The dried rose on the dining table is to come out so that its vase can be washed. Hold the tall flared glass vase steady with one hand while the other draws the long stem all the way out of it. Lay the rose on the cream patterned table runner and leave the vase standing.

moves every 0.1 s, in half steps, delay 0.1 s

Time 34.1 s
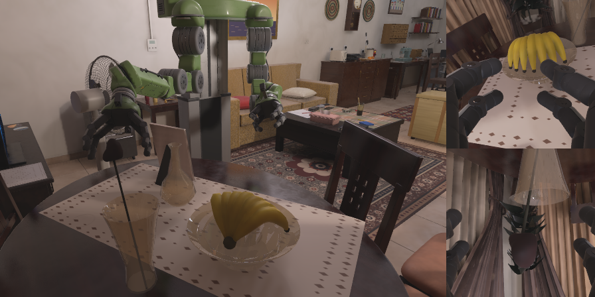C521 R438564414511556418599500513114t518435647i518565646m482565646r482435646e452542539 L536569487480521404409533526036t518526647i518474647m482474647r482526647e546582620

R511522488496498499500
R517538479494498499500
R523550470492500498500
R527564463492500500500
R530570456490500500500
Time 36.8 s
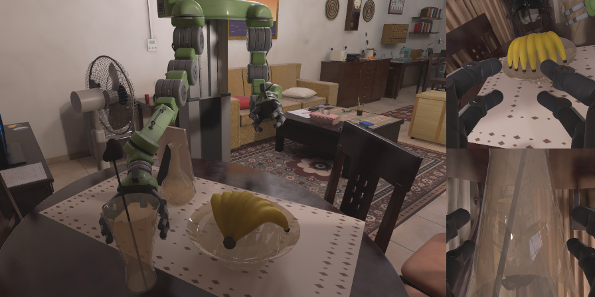C521 R452600384512544411599500514095t518445647i518555646m482555646r482445646e455548512 L536569487480521404409533526036t518526647i518474647m482474647r482526647e546582620

Rt500504500i500487500m500487500r500513500
R499496504t500505500i500489500m500501500r500500501
Rt500507500i500495500m500501500r500499500
Rt500509500i500501500
Rt500509500i500501500
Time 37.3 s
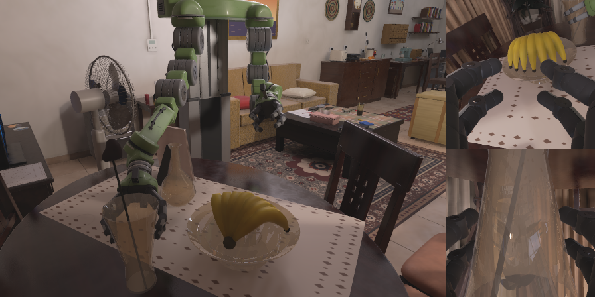C521 R452600384512544411599500514075t518453647i518544646m482552646r482448647e455548512 L536569487480521404409533526036t518526647i518474647m482474647r482526647e546582620

Rt500499500i500491500m500491501r500507501
Rt500504500i500480498m500480500r500516500
Rt500511499i500472495m500472498r500524498
Rt500513499i500475496m500475498
R499492504i500477496m500477498r500525498
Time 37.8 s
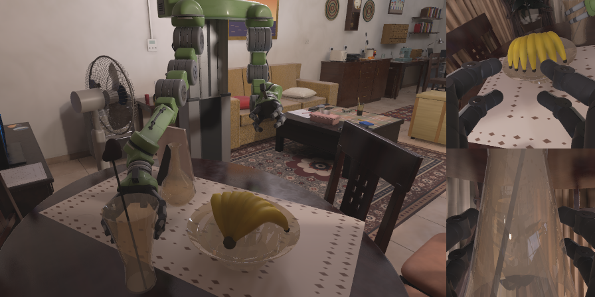C521 R452600384512544411599500514072t518454647i518541646m482549646r482450647e455548512 L536569487480521404409533526036t518526647i518474647m482474647r482526647e546582620

R501482504t500513499
R501468504
R503450507498498500500
R505438513e501504521
R507428524e504504530 Le500498498
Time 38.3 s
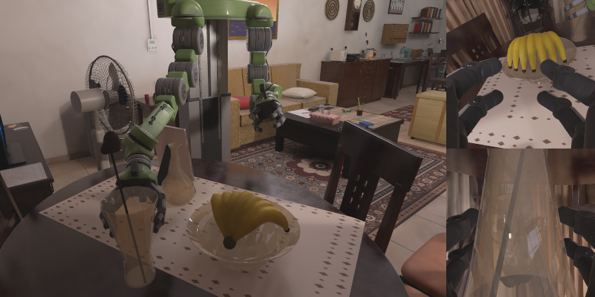C521 R452595384513544411599500514071t519455647i518541646m482549646r482450647e455547514 L536569486480521404409533526036t518526647i518474647m482474647r482526647e546582620

R511420531498496502500
R517416543498494500500
R522416556500492500500
R527418570500490500500
R532424579498488500500i500480497m500481499r500525498
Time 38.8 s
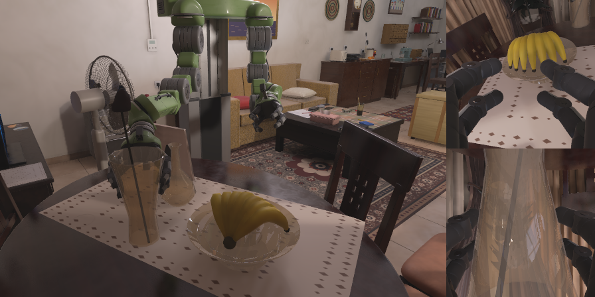C521 R456575394517544412598500518069t519455647i518540646m482547646r482450647e457549525 L536569487480521404409533526036t518526647i518474647m482474647r482526647e546582620

R534434586498486500500e510506566 Le501502496
R537442590498486500500e509504568 Le501504496
R541450593500484500500e509506568 Le501504496
R542456596500484500500e509508568 Le501504496
R546464594500482500500e510516566
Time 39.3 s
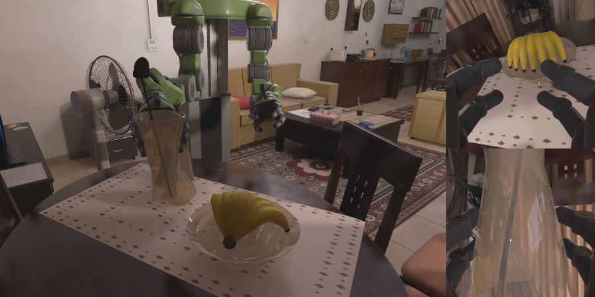C521 R466561417526544414596500529069t519455647i518540646m482547647r482451647e460551544 L536569487480521404409533526036t518526647i518474647m482474647r482526647e546583620

R553472594500480500500e510532558 Le500496498
R562480590498476498500e509534551
R569486585498472498500e509524549
R576502581500470500500e510528539 Le500498498
R582508572500468500500
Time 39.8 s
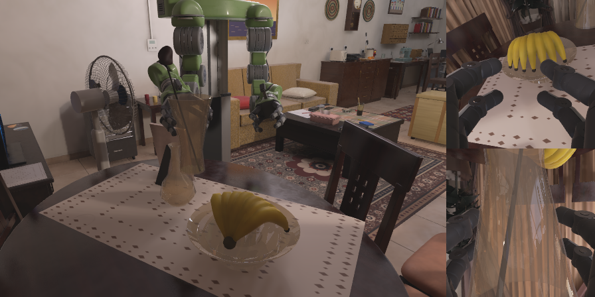C521 R481556440542543420588500547069t519455647i518540646m482547647r482451647e462557560 L536569487480521404409533526036t518526647i518474647m482474647r482526647e546583619

R586520562500466500500
R590530555500464500500
R592538545500462500500
R592544537500462498500
R592548529500464498500
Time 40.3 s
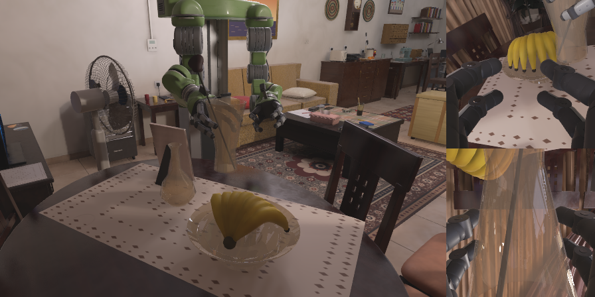C521 R504563454563544436571501571069t519455647i518540646m482547647r482451647e465562566 L536569487480521404409533526036t518526647i518474647m482474647r482526647e546583619

R593554525500464500500
R591556523498464500500
R590556520498466498500
R584556519500468498500
R578554518500470500500
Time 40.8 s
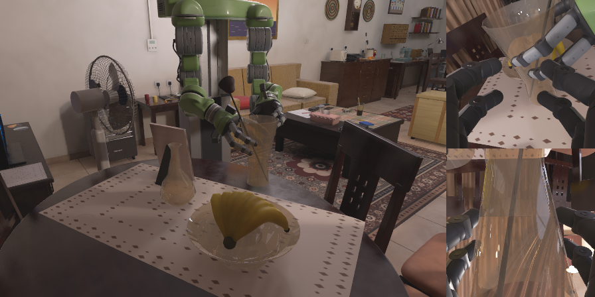C521 R530580460581544461543500590069t519455647i518540646m482547647r482451647e468566560 L536569487480521404409533526036t518526647i518474647m482474647r482526647e546583619

R570554516500472500500
R562550514500476500500
R550546513498482500500
R541542511498486500500
R531538509500488500500
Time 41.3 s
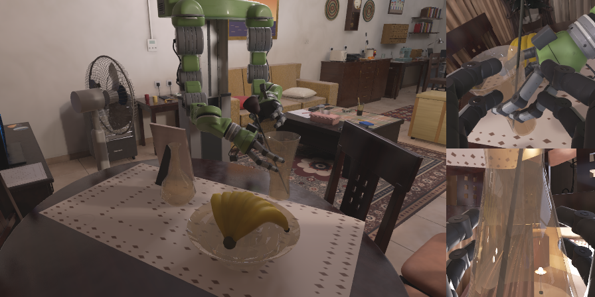C521 R544592463587544476526500597069t519455647i518540646m482547647r482451647e472567554 L536569487480521404409533526036t518526647i518474647m482474647r482526647e546583619

R519530506500492500500
R511524505
R505518505
hold
R499500504
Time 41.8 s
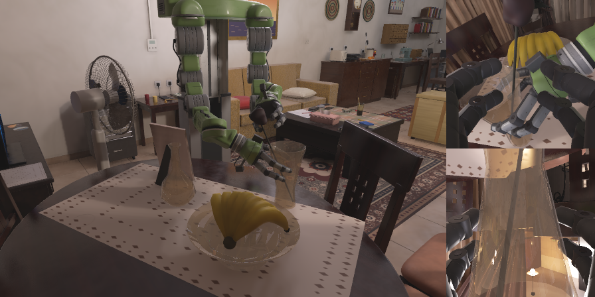C521 R548600464588544481521500598069t519455647i518540646m482547647r482451647e474569551 L536569487480521404409533526036t518526647i518474647m482474647r482526647e546583619

hold
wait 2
R499496504500498500500 L502498502t500499500i500501500m500501500r500499500
R503496507500494500500 L505498497502506500500t500495500i500505500m500505500r500495500
R505496507502490500500 L508496490504512501500t500495500
R506496508502490502500 L512494482505520503500t500495500i500505500m500505500r500495500
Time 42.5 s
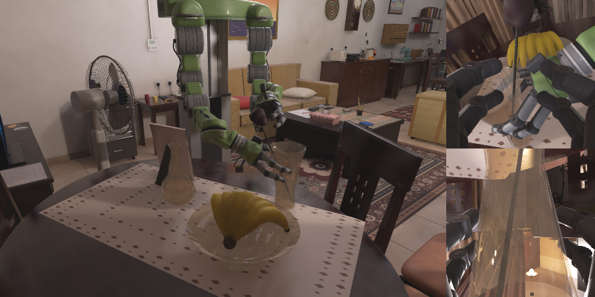C521 R549601464588544483519500598069t519455647i518540646m482547647r482451647e474568549 L537569486478521405410532529031t518523647i518476647m482476647r482524647e547582617

R505498505502492502500 L515496479509524504500t500495500i500505500m500505500r500495500
R505502507502494502500 L516496475512530503500t500496499i500506498m500506498r500494498
R503502505500496500500 L517496471512532503500t500485495i500521492m500521492r500479492
L515496469512534503500t500497499i500504499m500504499r500496499
R499498504500498500500 L514496466512534503500t500491496i500513495m500513495r500487495
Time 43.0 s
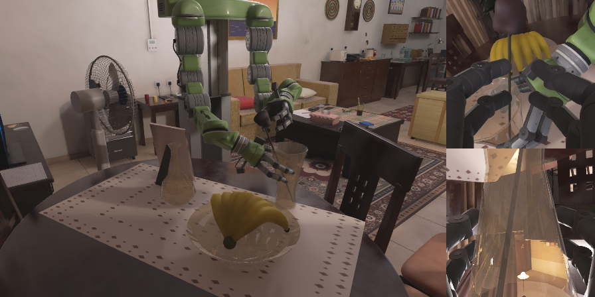C521 R550602465588546489513499599069t519455647i518540646m482547647r482451647e475567547 L540569479457528414418527550011t518514645i518487644m482487644r482513644e552577605

L510496463511534505500t500507503i500491504m500491504r500509504
L507500461511532505500
L501502459512530503500
L495504460510526502500
L484508462508522502500
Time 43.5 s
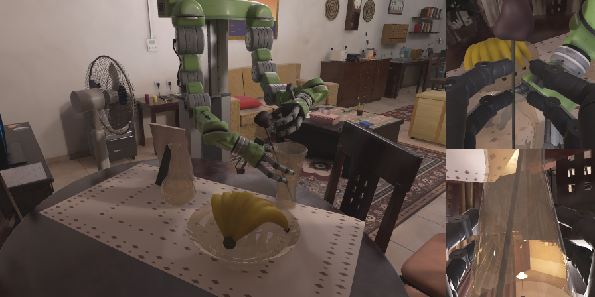C521 R550602465588546490512498599069t519455647i518540646m482547647r482451647e475567546 L541569469433534434436518574015t518516647i518485646m482485646r482515646e562562584

L477510466506516501500
L477508474504508501500
L481506485
L489504495500500498500
hold
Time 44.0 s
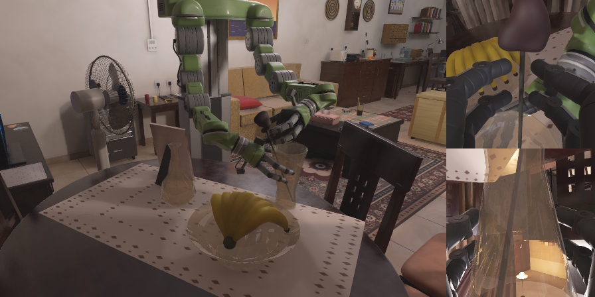C521 R550602465588546490512498599069t519455647i518540646m482547647r482451647e475567547 L535572461425536444445513583017t518517647i518484646m482484646r482516646e563547571

hold
hold
L501496504t500494500i500505500m500505500r500495500
L501496506
Lt500494500i500505500m500505500r500495500
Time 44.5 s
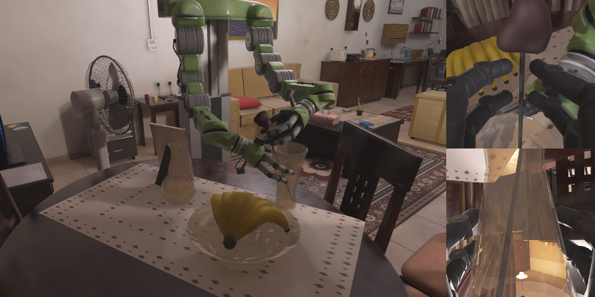C521 R550602465588546490512498599069t518455647i518540646m482547647r482451647e475567547 L535572461425536444445514583010t518512647i518487647m482487647r482513647e563547571

Lt500494500i500505500m500505500r500495500
L501496504t500495500i500505500m500505500r500495500
Lt500495500i500505500m500505500r500495500
Lt500500499i500500499m500501500r500495500
Lt500495497i500506497m500505497r500495497
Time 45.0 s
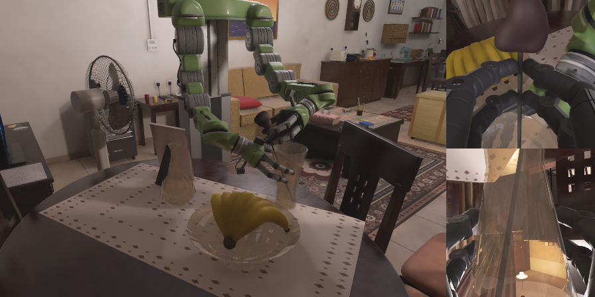C521 R550602465588546490512498599069t518455647i518540646m482547647r482451647e475567547 L536572461425536444445514583002t518508648i518490648m482490648r482509647e563548571

Lt500492496i500510495m500510495r500491495
Lr500492496
Lt500494498
hold
hold
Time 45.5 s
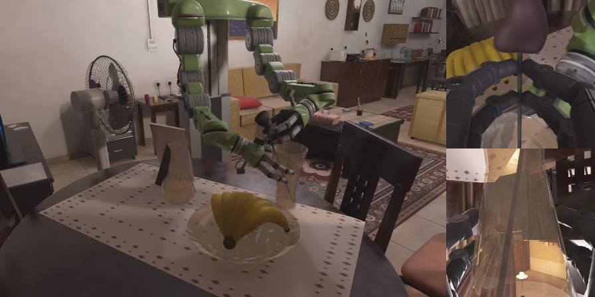C521 R550602465588546490512498599069t518455647i518540646m482547647r482451647e475567547 L535572461425536444445514583001t518507647i518491646m482491646r482508646e563548571

L497486503
L495472503
L493458503
L489448504
L487436501
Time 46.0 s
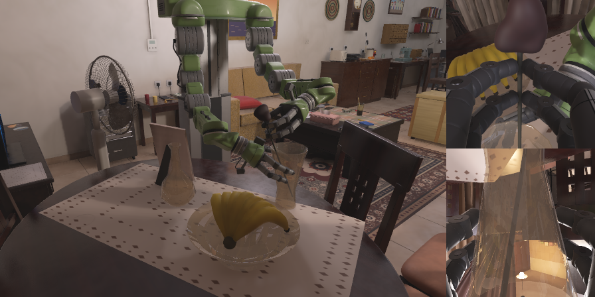C521 R550602465588546490512498599069t518455647i518540646m482547647r482451647e475567547 L534565460425536444445514583001t518507647i518491646m482491646r482508646e562547571

L485424501
L482410500
L480400500
L478394499
L480394500
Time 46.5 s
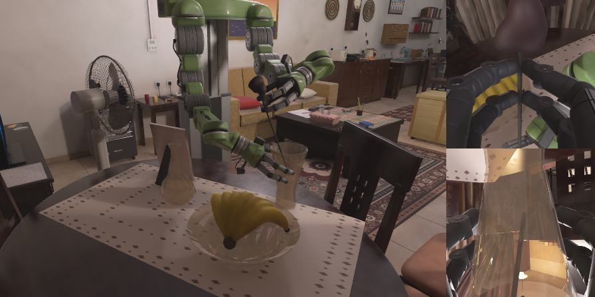C521 R550602465588546490512498599069t518455647i518540646m482547647r482451647e475567547 L530544459425536444445514582000t518507647i518491646m482491646r482508646e561541569

L480396500
L482402500
L484416500
L485428501
L489444502
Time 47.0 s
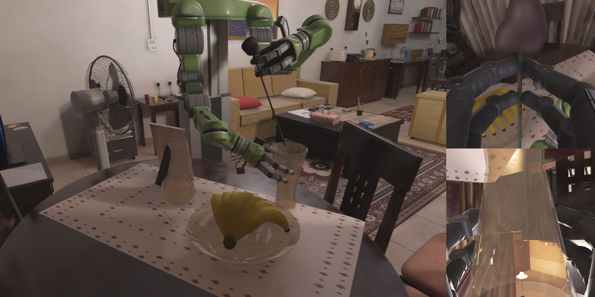C521 R550602465588546490512498599069t518455647i518540646m482547647r482451647e475567547 L525520458425536444445514583000t518507647i518491646m482491646r482508646e559528564

L493458503
L497476503
hold
hold
hold
L505494505497500495500
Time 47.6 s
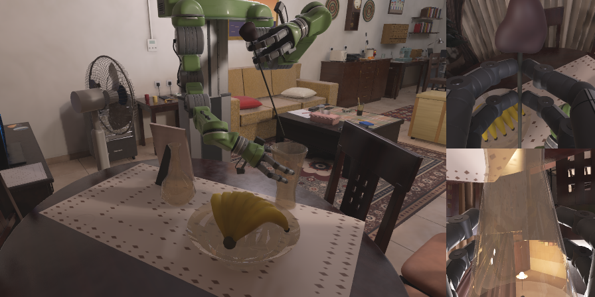C521 R550602465588546490512498599069t518455647i518540646m482547647r482451647e475567547 L524513458425536444445514583000t518507647i518491646m482491646r482508646e558521563

R500494502 L511490507492500490500
R499482504 L519486508487498485500
R499466504 L523486507484496482500
R498446502498502500500 L529482509481496477500
R491436502498504500500 L532484511479496475500
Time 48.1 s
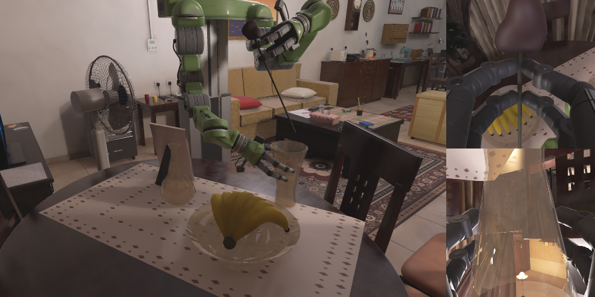C521 R550599465588546490512498599069t519455647i518540646m482547647r482451647e475567547 L527511458430539440446526580000t518507647i518491646m482491646r482508646e559522563

R484424500500508500500 L534486512478496470500
R476416499500510500500 L536492512478496469500
R460410495498516500500 L537494510478496469500
R444412492498524498500 L537502510480496469500
R431418489500530498500 L535510510483496467500
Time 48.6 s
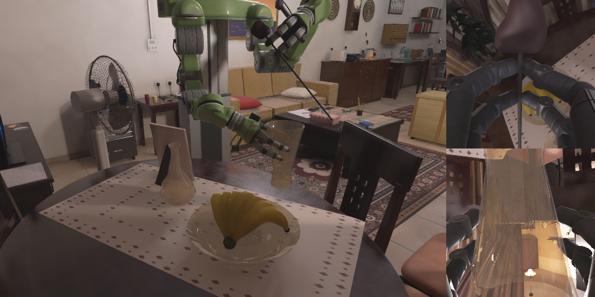C521 R542578464587546480523499597069t519455647i518540646m482547647r482451647e472563552 L538509459444543429455556570000t518507647i518491646m482491646r482508646e560527566

R423430487500534500500 L534524512485496466500
R419442486500538500500 L533542509487496464500
R417454486500538500500 L531560509492498463500
R417466486498538500500 L523580509498500465500
R418472484498538500500 L515596507503500470500
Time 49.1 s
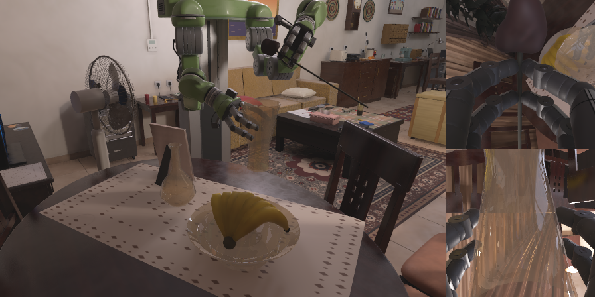C521 R521563459576546454553498585069t519455647i518540646m482547647r482451647e467562561 L547520461461550423475575562000t518507647i518491646m482491646r482508646e559537570

R416478481500538500500 L505604507508502475500
R415480477500538500500 L498606510509504479500
R412482470498538500500 L493606513510506482500
R412484464498538500500e492484506 L491606514512506484500e487544511
R412488454500538500500e493480494 L486602515512506484500
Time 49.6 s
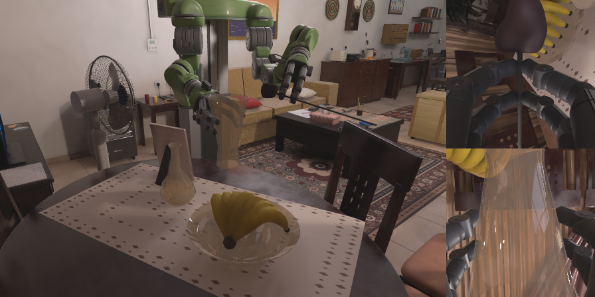C521 R501559452558545432576498565069t519455647i518540646m482547647r482451647e465563565 L547545462469562427492574567000t518507647i518491646m482491646r482508646e556546573

R414494446500536500500 L482602518512508484500
R418496436498532500500 L477602521514510485500
R424502430500530502500 L471600520514510485500
R431506423500526502500 L465598521514512485500
R438512419500520500500 L456594521513514487500
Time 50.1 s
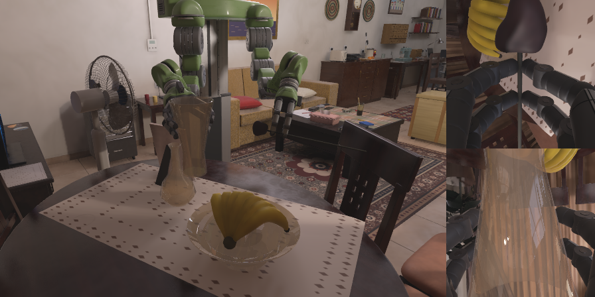C521 R476558434533546418593498537069t519455647i518540646m482547647r482451647e462559555 L541576467474575439509565575000t518507647i518491646m482491646r482508646e550557578

R444514414498516500500 L448588521513514489500
R450518411498514502500 L438582521513514489500
R457524410498512502500 L428572519512514490500
R459530411500510500500 L425568516512514492500
R462540416500508502500 L431564515512514494500
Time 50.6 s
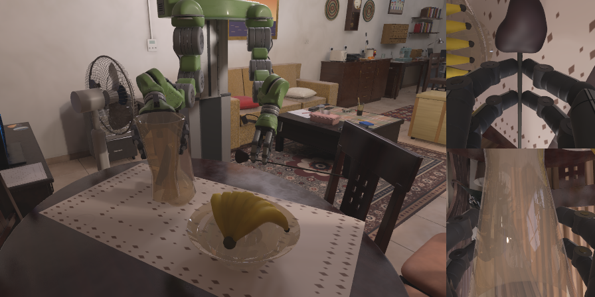C521 R462565409523545414597498525069t519455647i518540646m482547647r482451647e458554536 L525599471475584452525554580000t518507647i518491646m482491646r482508646e542559578

R466546425498506502500 L441564516509512496500
R471556436498506502500 L454562514507508497500
R477558448500506500500 L464560514505506497500
R482560461500504500500 L477552511502504498500
R488558471500504502500 L483550513502504498500
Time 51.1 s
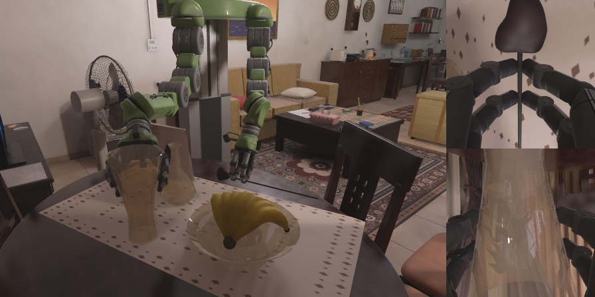C521 R454578392519545413598498520069t519455647i518540646m482547647r482451647e455551523 L512615474475588460534547582000t518507647i518491646m482491646r482508646e538559577

R492558482 L492542510
R494554488 L496536509
R497548493 L500526508
R498540498498502500500 L501518506
R500532502
